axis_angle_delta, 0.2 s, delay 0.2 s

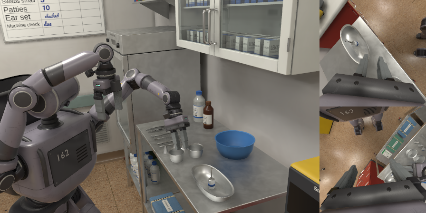R 340 30 1222, 0 0 -100, 0 100 0, 94. L 523 238 1013, 35 -36 -87, -92 5 -39, 29. Camera 937 -738 1558, -43 84 -33, 90 44 -6

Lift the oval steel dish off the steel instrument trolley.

right position: 0.0 0.0 0.0
left position: 3.5 -1.1 -4.5; rotation: -0.40 -0.03 0.92 15.9
